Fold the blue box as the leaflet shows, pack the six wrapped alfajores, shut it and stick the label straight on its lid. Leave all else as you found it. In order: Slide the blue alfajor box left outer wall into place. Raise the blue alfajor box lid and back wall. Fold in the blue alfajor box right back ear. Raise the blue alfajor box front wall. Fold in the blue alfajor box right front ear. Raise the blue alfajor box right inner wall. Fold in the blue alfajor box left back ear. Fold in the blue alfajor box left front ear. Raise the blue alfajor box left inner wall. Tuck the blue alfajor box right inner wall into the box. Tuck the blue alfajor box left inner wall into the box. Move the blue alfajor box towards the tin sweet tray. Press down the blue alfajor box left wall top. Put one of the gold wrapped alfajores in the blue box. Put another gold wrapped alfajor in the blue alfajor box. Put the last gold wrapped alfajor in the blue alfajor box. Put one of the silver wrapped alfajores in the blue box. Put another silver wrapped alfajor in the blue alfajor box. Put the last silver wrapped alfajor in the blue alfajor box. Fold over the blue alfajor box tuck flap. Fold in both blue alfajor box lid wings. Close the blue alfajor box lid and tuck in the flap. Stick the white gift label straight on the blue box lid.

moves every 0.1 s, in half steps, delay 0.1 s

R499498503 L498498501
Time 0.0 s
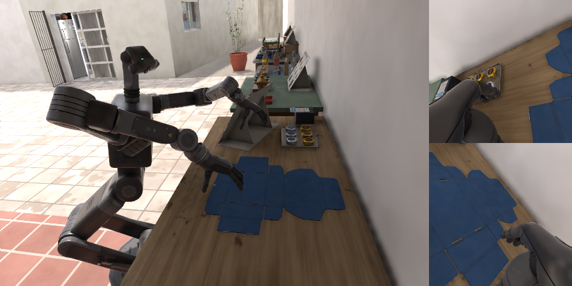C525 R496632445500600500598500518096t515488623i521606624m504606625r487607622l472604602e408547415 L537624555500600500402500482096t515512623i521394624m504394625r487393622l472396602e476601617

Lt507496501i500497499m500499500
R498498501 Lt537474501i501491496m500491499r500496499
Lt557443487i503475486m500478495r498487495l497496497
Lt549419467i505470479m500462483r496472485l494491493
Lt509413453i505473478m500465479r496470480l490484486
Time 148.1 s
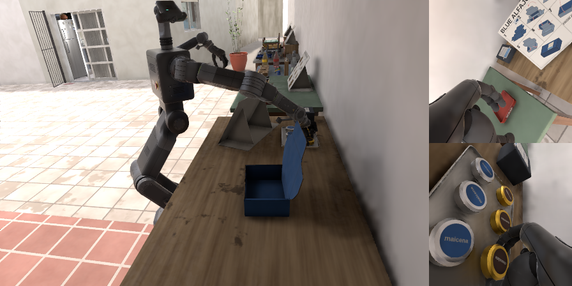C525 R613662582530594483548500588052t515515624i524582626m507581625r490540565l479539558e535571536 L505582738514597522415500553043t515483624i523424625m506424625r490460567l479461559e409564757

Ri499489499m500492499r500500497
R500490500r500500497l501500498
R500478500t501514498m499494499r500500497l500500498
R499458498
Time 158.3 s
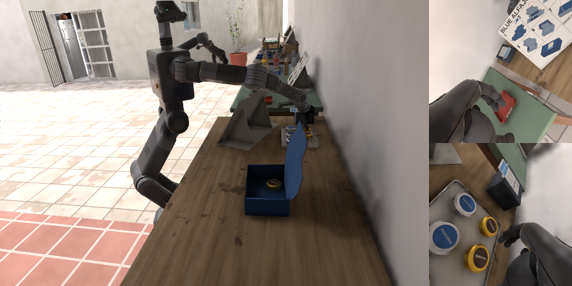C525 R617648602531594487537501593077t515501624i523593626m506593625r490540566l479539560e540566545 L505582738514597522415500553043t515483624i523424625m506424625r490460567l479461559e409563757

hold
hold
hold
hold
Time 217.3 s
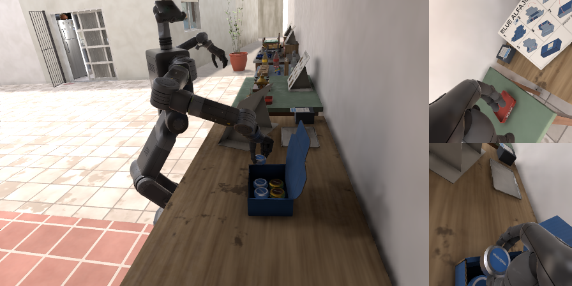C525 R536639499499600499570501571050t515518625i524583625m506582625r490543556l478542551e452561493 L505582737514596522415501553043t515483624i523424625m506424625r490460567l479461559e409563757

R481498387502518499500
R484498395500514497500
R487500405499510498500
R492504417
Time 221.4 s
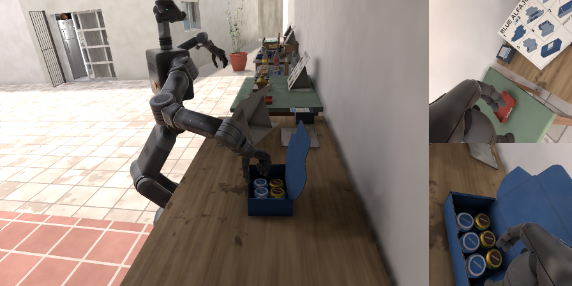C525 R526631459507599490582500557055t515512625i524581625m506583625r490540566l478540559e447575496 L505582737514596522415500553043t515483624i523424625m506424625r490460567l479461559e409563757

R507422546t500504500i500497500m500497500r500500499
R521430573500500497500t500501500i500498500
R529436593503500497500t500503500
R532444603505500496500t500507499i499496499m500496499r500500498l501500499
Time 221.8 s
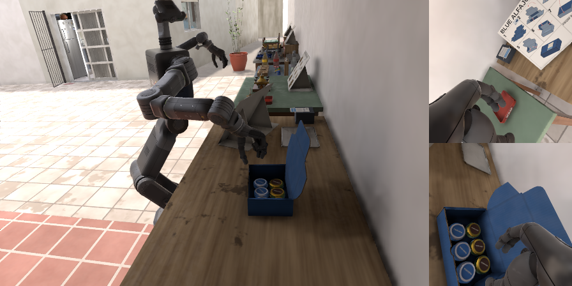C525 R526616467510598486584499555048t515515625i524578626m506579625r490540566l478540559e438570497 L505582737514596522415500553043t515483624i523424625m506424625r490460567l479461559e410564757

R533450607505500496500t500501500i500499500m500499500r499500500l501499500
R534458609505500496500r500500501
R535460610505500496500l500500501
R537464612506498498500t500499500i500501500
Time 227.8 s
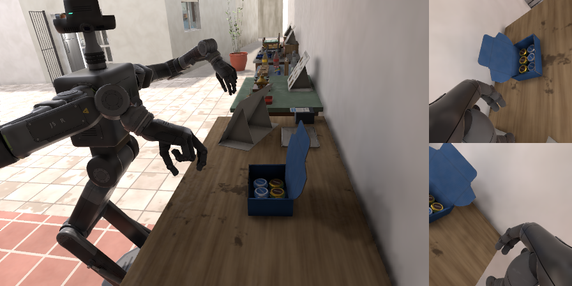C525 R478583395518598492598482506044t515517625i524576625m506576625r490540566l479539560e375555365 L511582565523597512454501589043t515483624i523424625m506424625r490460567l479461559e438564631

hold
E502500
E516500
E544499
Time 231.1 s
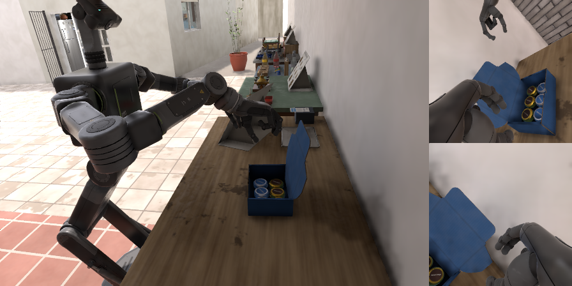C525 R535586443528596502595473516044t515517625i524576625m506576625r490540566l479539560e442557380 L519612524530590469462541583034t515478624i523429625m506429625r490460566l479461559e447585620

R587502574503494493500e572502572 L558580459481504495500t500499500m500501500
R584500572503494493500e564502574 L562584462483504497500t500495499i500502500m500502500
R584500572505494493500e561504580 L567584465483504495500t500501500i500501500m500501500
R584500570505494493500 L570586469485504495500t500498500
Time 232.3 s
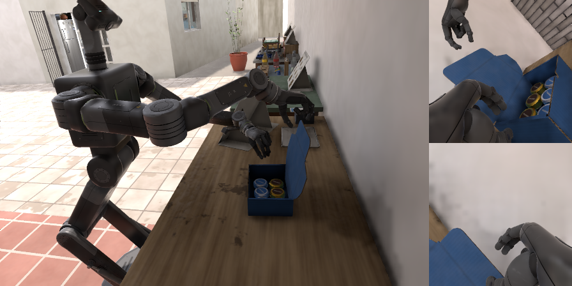C525 R565587468533594507592466521044t515517625i524576625m506576625r490540566l479539560e466559410 L542641511531580449469559574029t515475624i523431625m506431625r490460566l479461559e455611592

R512522500500498502500t500503500i500498500m500498500 L499514496
R522542500499500504500t500504500r500500499 L501528492
R525552502499500506500t500502500i500498500m500498500r499500500 L500536490
R520540500499500506500t500505500i500495500m500495500 L501530492
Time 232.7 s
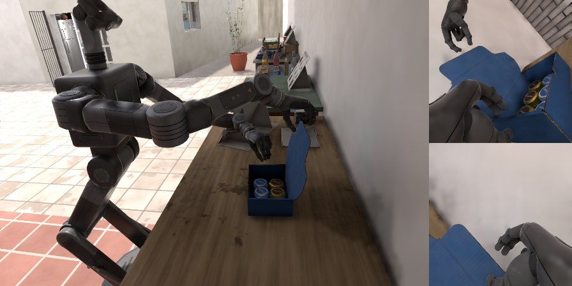C525 R568593469531595507592468521040t515520625i524575625m506574625r490540566l479539560e467561412 L542645511531580449469559574029t515476624i523430625m506431625r490460566l479461559e455612591

R512532500499500506500t500505500i500495500m500495500 L499524496
R506522501499500504500t500505500i500495500m500495500 L498520498
R500510502498500502500t500505500i500495500m500495500 L498516500
R500502500t500505500i500495500m500495500 L498516500
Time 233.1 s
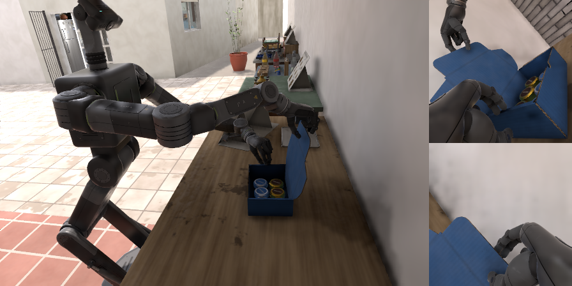C525 R571599469527596506594472522029t515524625i524569625m506569625r490540566l479539560e469563417 L543649510531580449469560574030t515476624i523430625m506430625r490460566l479461559e454615587

Rt500505500i500495500m500495500 L498518498502500502500e503498495
Rt500505500i500495500m500495500 L498520498
R500500498t500503500i500498500m500498500 Li500502500m500502501
Rt500506498i500497499m500497499r500500499l500500499
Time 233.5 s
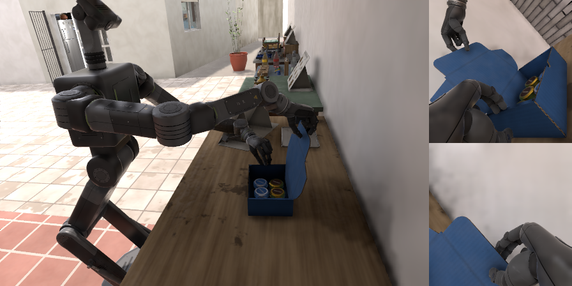C525 R571599469527596506594472522017t515531625i524563626m506562625r490540566l479539560e469563418 L543650510532579448469560574031t515476624i523429625m507428624r490460566l479461559e454615587

Rt500502500i500497500m500497500r501500500l500499500 Lm500504501
Ri500499500m500499500 Li500503500m500504502
Rt500504499i499498499m500498499r500500499l501500499 Lm500505502
Rt500501500i500498500m500498500r499500500l500501500 Li500503500m499505502
Rt500503499i500499500m500499500 Li500503500
Rt500508498i500496499m500497499r500500499l500500499 Lm499505501
Rt501515495i499493498m499493497r500500497l501500497
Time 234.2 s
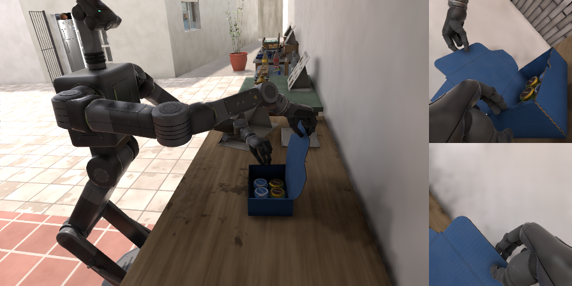C525 R571599469527596506594472522009t515535624i524559625m506559625r490540566l478539559e469563418 L543649510532579448469561573030t515476624i524430626m506430626r490460566l479461559e454615587

Rt501514495i499493498 Li500503499
Ri498492497r500500497l501501497
Ri498491497m500497499r500500497 Lm500505500
Rl500500498
Rr500501497l500500498
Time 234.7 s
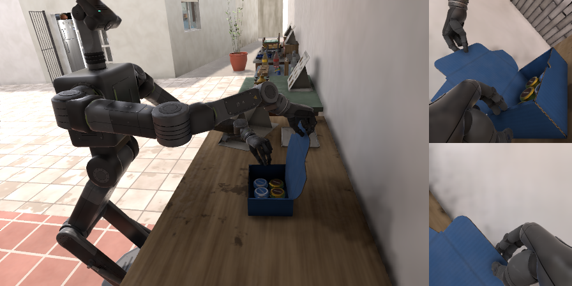C525 R571599469527596506594472522001t516540623i523558625m506553623r490540561l479540555e469563418 L543649510532579448469561573030t515476624i524431625m506430626r490460566l479461559e454615587

R498498498502500498500i499491497l500500498
R482500499504500487500t500512496r500501497l500501498
R464502501506500475500 Li499501499m499505500
R451504501508500464500e463540430
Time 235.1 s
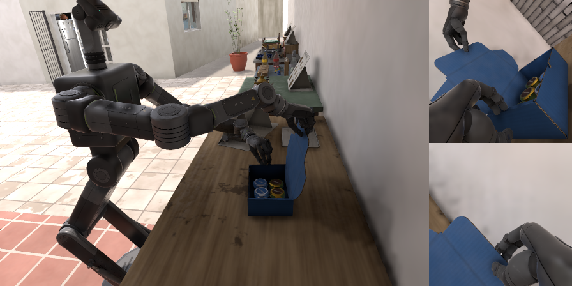C525 R569599469532594507592467521001t516540623i523558625m506553623r490541558l478541553e468564416 L543649510532579448469561573030t515476624i524431625m507430626r490460566l479461559e454615587

R450508503509498462500i499490497m500497499r500501499l500501498e458554437
R456512502511498459500e456570449 Li500501500
R462518501511498459500
R468526502509500460500t500510496i497488495m500496498r500501499
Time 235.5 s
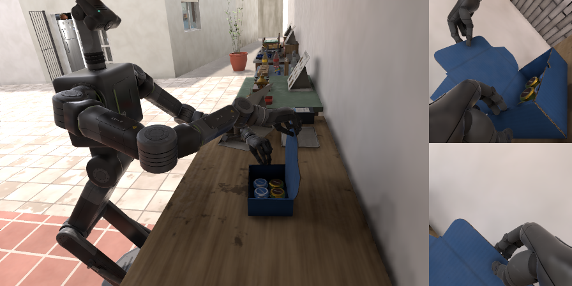C525 R561599470555582513580443519000t516541623i525560626m506554623r490542557l478542551e461573403 L543649510532579448469561573030t515476624i523431625m506430625r490460566l479461559e454615586

R472532501509500462500
R478538500509500462500 Lm500506499
R484544499510500464500t501507498i498486495m500494497 Li500501500
R488548500508500466500
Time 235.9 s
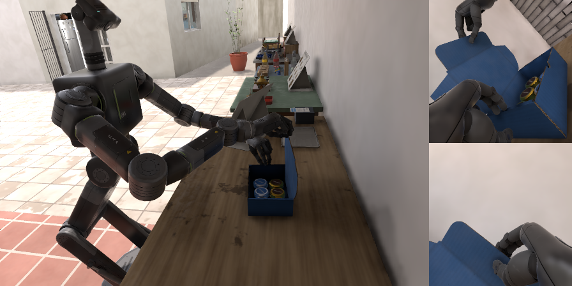C525 R555600471575564517562423514000t515544622i524561626m506555624r490543556l478542550e452592401 L543649510532579448469561573030t515476624i523431625m506430625r490460566l479461559e454615587

R492552499506500468500t501509497i498488497m499494498e445600543
R498554498507500472500
R502552498506500475500e455576555 Li500501500m501507499
R505552495506502475500e470554548 Li500501501
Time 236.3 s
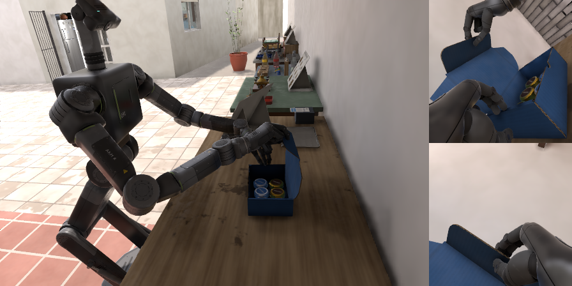C525 R554606471587545520544411510000t515545622i524560626m506557625r490543556l478542550e442610408 L543649510532579448469561573030t515476624i523431625m506430625r490460566l479461559e454615586

R506548497506500475500
R506536497505500481500i499491497m500492496 Lm500508499
Li500501500
hold
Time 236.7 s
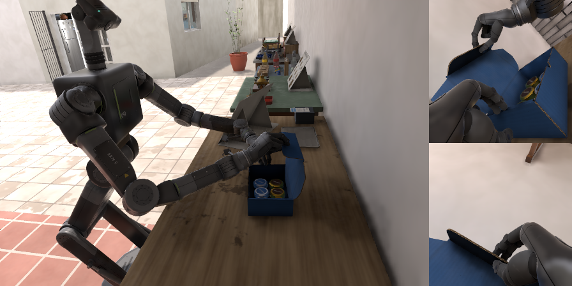C525 R554611471593530521529405507000t515543622i524558626m506557625r490543556l478542550e438617414 L543649510532579448469561573030t515476624i524431626m507429625r490460566l479461559e454615586

Ri499493498 Lm499508499
hold
R506508497499500506500t501506498i499496499m500496499 L500512498i500500499m499509499
R508504497498500511500t500501500i500499500m500499500 L504492497
R509500496497500515500t500499500i500501500m500501500 L508472497
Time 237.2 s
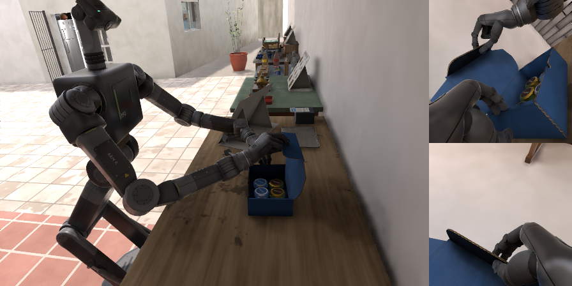C525 R555611471593531521530405507000t515543623i524558626m506557625r490543556l478542550e439617414 L543649510532579448469560574029t515476624i524431625m506431626r490460566l479461559e454615587

R508492497497502517500t500499500 L509454496m500503499
R504482497497502517500t500500499i499499499m500499499e497504507 L508440499t500501500i500499500m501495500
R500474498497500517500t500499500i499499499m500499499e505492495 L503436504502498502500m501493500
R498468500495498519500t500496500i499503499m500503499e517472472 L501430508505494503500t500502500i500498500m500493500
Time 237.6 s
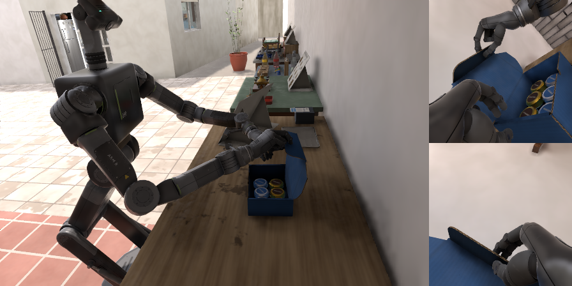C525 R556609470589541520540409509003t515542622i524561626m506559625r490543556l478542550e438618415 L545641510531581449468559574028t515476624i524431625m506434625r490460566l479461559e457611589

R492460499496498521500t500487502i500509499m500511500r500500503l500499504e529446448 L501428514507492505500
R485454495494500523500t500491501i500504499m500506500e535426435 L501426518509488506500t500503500i500497500m500495500
R476450490494500523500t500488501i500506499m500508500r500499503l501497504e532414429 L502424522512484510500
R469454485494500525500i500502500m500503500r500497504l501498503 L502424524512482512500t500504500i500496500m500496500
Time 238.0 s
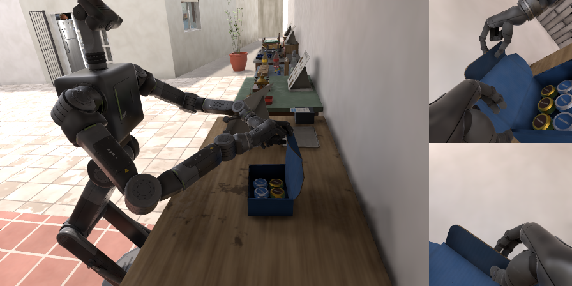C525 R554602470582554519552416512020t515532624i524567625m506567625r490543559l478541554e443609407 L545628513531584456461554575035t515478624i524428625m506428625r490460566l479461559e460602597

R467464476495500529500t500490501i500506501m500507501r500498504l500500502 L502428522513480516500
R467472463494500532500t500494501i500503501m500503501l500500502 L501438518513478518500t500503500i500497500m500498500
R466478445494500536500t500494500i500504500m500504500r500500502 L503446514513474518500
R463482432495500538500t500496500i500503500r500500502l501500502 L504458509512474520500
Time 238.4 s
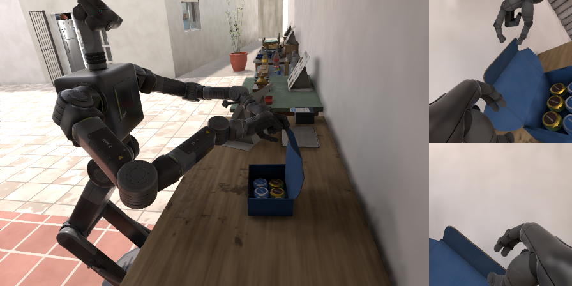C525 R548596464571569516567428515035t515522625i524572626m506573625r490540563l478539557e446593395 L546615518527591468446542573042t515482624i524424625m506424625r490460566l479461559e464589604

R463482421497502539500t500496500m500503500r500500502 L507470503510472521500
R465484419499502539500i500502500r500500502l501500502 L514478497508470521500
R470486426501504538500e476426458 L525484493506468521500
R480490435503504536500l500500501e485436472 L535486492504466524500
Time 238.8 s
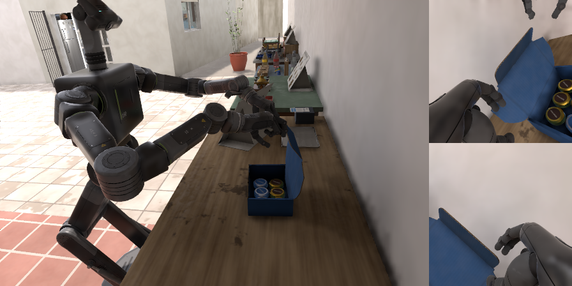C525 R541594449551585514583447515043t515518624i524576625m506576625r490540565l479539559e442577383 L548610519519596478428529563043t514483624i524424625m506424625r490460566l479461559e468584602

R491494449502504534500 L541488492502466524500
R505502458504506534500 L544490494500466522500
R522508465506508531500 L548492495498466521500
R541518470510512531500 L548494495496466521500e533476447
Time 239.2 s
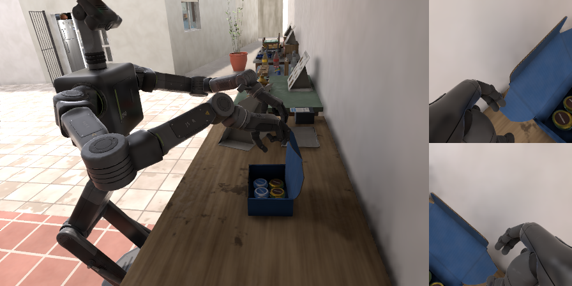C525 R539594439531594514594467511043t515518624i524576625m506576625r490540566l479539560e440567379 L556608517508598482412515545043t514483624i524424625m506424625r490460566l479461559e475581592

R555524470512516530500 L550494495493466520500
R568532469514518530500 L550494493493466520500
R578534470515520528500 L548494493491464518500
R580538471517520525500 L546494494491464518500
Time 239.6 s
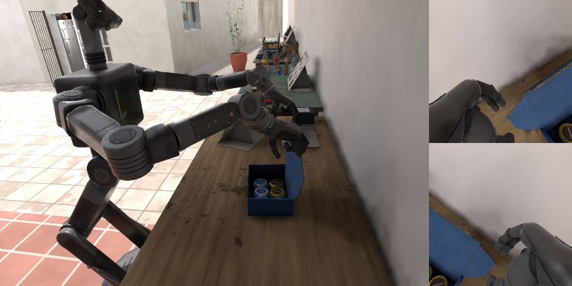C525 R550600433513597520599487500043t515518624i524576625m506576625r490540566l479539560e448566386 L566608516498598479403504523043t514483624i524424625m506424625r490460566l479461559e481577582

R579536473518522521500 L544496496491466516500
R567532478515520518500 L536498495490472514500
R540520487510514510500 L520498498493482507500
R514508497503506504500
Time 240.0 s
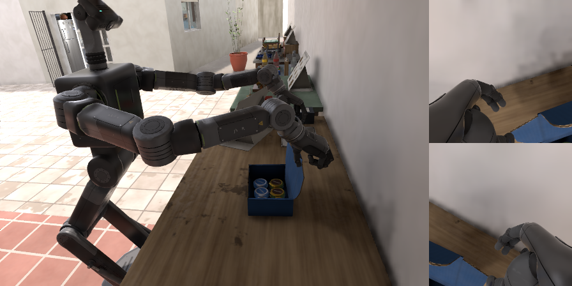C525 R564607429502595531599503486043t515518624i524576625m506576625r490540566l479539560e460566401 L574608515493596471400493502043t514483624i524424625m506424625r490460566l479461559e485573570

hold
R496496501 L496496501
hold
Rt500501500i500499500m500499500 Lt501499500
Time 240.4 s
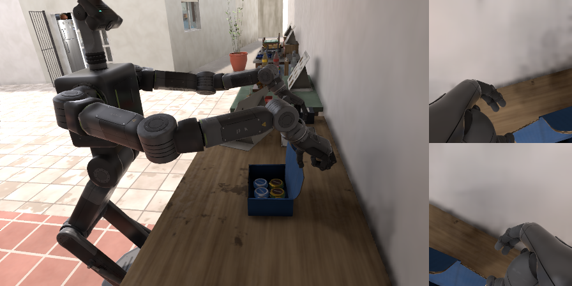C525 R565607429502595531599503485043t515518624i524576625m506576625r490540566l479539560e462566404 L574607515493595471400493501043t514483624i524424625m506424625r490460566l479461559e485572569

R491516508499502496500t500504500i500498500 L491516496501500496500t501498500
R479542520497506492500t501509499i499496499m500496499r500500499l500500498e479522473 L477542488500498490500t501493500i500503500m500502500r500500499l500500499
R468562526496510491500t500501500i500499500m500499500r500500501l501500500e471530465 L469562483500498488500t500496500i500504500m500504500r499500500l500500501
R469558528498510490500t500504499i500497500m500497500r499500500 L469560483498498488500i500504500l500500501
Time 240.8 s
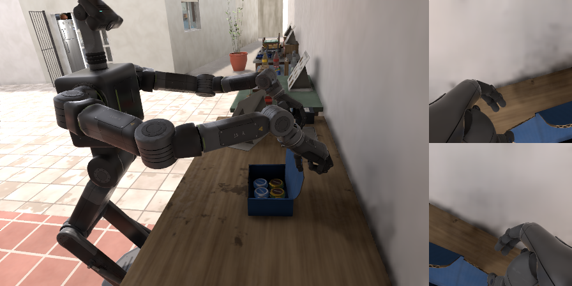C525 R563613431505595529598500482035t515523624i524573625m506573625r490540565l479539559e460568401 L572613513498596471400497500038t516478624i524425625m506425625r490460565l479461559e484575571

R475542521499506492500t500501500i500499500r500500501l500500501 L477542488498498490500t499498500i500504500m500504500r500500501
R484524513499504494500t500502500i500496500m500496500 L484526493i500504500m500504500
R493510505t500503500i500498500m500499500r500500499 L493510497t500498500i500501500m500501500r500500499l500500499
Rt500501500m500498500r499500500 L496502501t501493499i500503500m500502500r500500497l500500498
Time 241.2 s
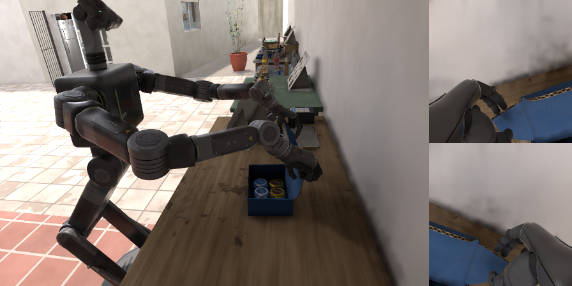C525 R560621434512595528597495478031t515525624i524571625m506570625r490540566l479539560e456573397 L569620511503596471400503499030t515476624i524430625m506430625r490460566l479461560e481583575

Rt500502500i500499500r500500499 Lt500499500i500501500m500500501r500500499l501500500
Rt500507499i499496500m500496499r500500498l500500498 Lt500495499i500503499m500503499l501500500
Rt500503500i500496500m500496500r500500501l501500500 Lt500501500i500502500m500502500r500500502l500500501
Rt500498500i500501500m500501500r500500501 Li500499500m500501500r500500501
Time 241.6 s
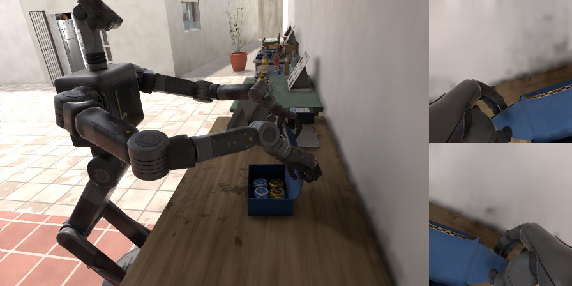C525 R560621434512595528597495478023t515529624i523568625m506568625r490540565l478539559e456573397 L569621511503596471400503499024t515472623i524433625m506432624r490460565l479461559e481583575

Rt500502500i500499500m500499500r500500501 Lt500497500i500501500m500501500r500500499l500500499
Rt500500501i500498500m500498500 Lt500500501i500501501m500502501r500500501l500500501
Rt500502500i500498500m500498500 Li500500501m500501500r500500501l501500500
Rt500508498i500495499m500496499r500500497l500500498 Lt500495499i499503499m500504499r500500499l500500499
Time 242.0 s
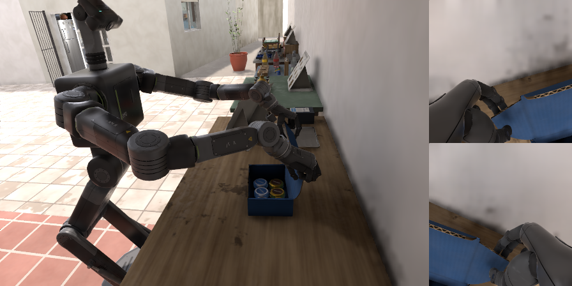C525 R560621434511595528597495478021t515529624i523566625m506566625r490540566l479539560e456573397 L569621511503596471400503499023t515471624i524433625m506434625r490460566l479461559e481583575

Rt500499500i500499500m500499500r500501500l499500500 Lt500499500i500502500m500501500r500500499l501500500
Ri500501501m500501501r500500501l500500501 Lt500494498i500504499m500503499r500500499l500500499
Rt499500501i500497501m500497501l500500501 Lt500501501i500501501m500501501r500500501l500500501
Rt500503500i500499500m500499500 Lt500502500i500499500m500499500
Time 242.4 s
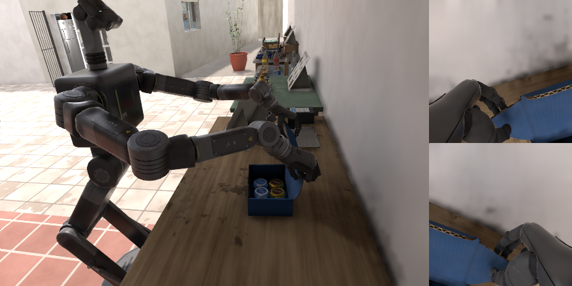C525 R560621434511595528597495478020t515530624i523565626m506565625r490540566l479539560e456573397 L569621511503596471400503499016t515468623i524436625m506436624r490460565l479461559e481583575

Rt500501500i500497499m500498500 Lt500498500i500501500m500501500r500499500l500499500
Rt500502499i500497499m500499499 Lt500499500i500503500m500502500r500500501l501500500
Rt501507498i500495499m500496499r500500498l501500498 Li500502500m500501500r499500500
Rt500501500i500501500m500499500r500501500l501500500 Lt500494499i500504499m500503499r500500498l500500499
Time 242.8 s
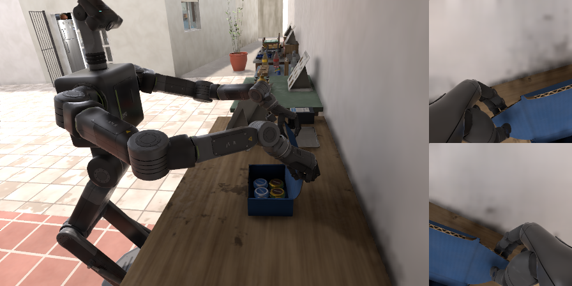C525 R560621434511595528597495478013t515533624i524560625m506562625r490540566l478539560e456573397 L569621511503596471400503499015t515468624i523438625m506437625r490460566l479461559e481583575

Rt500504500i500499500m500498500r500500499l500500499 Lt500500501i500501500m500502501r500500499l500500501
Rt499497502i500501501m500500501r500500501l500500501 Lt500499500i500501500m500501500l500500501
Rt500501500i500498500m500499500 Lt500495498i499504499m500503499r500500499l500500499
Rt500498500i500501500m500500501 Lt500501500i500499500m500501500r500500501l501500500
Rt500501500i500499500m500499500 Li500499501m500499501l501500500
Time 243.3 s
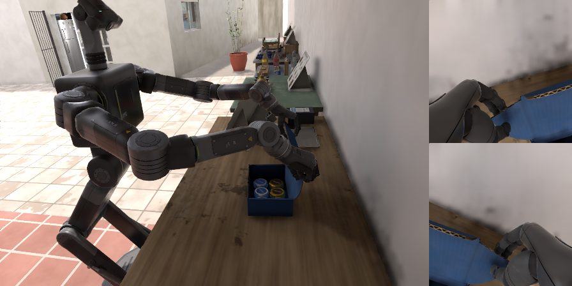C525 R560621434511595528597495478010t515535624i524560625m506560625r490540566l479539559e456573397 L569621511503596471400503499009t515465623i523441625m506440625r490460565l479461559e481583575

Rt500505499i500498500m500498499r500500499l500500499 Lt500500501i500499500m499500500r500500501
Rt500501501i500498501m500497500r499500500l501500500 Lt500500501i500501500m500502500
Rt500501500i500499500m500499500r499500500l501500500 Lt500499500m500501500
Rt500506498i499497499m500496499r500500499l500500499 Lt500494498i500504499m500503499r500500499l500500499
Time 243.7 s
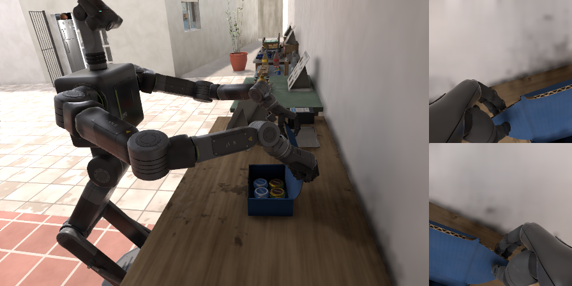C525 R560621434511595528597495478005t515538624i524558625m506558625r490540566l479539559e456573397 L569621511503596471400503499009t515465624i523440625m506441625r490460566l479461559e481583575

Rt500499500i500499500m500499500r501500500l500500501 Lt500499500i500501500m500499500r500500501l499500500
Rl500500501 Lt500496499m500502499r500500499
Rr500500501 Lt501493498i500502499m500504498r500500497l500500498
Lt501489496i499505498m500506498r500500497l501499497
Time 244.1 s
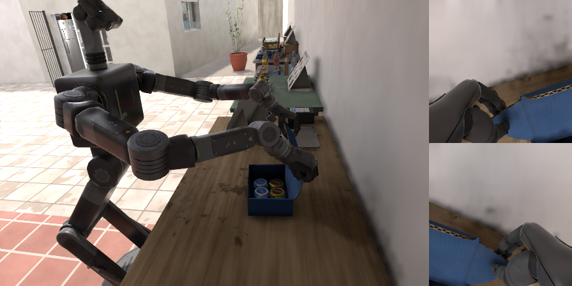C525 R560621434511595528597495478004t515538624i523557626m506557625r490540566l479539560e456573397 L569621511503596471400503499005t515462623i523442625m506442625r490460566l478461559e481583575

Lt501491497r500500497
Lr500500497l501499498
Ri500498500 Lm500505498l501500498
Rt500504500i500494500m500495500 Lr500500497l500500498
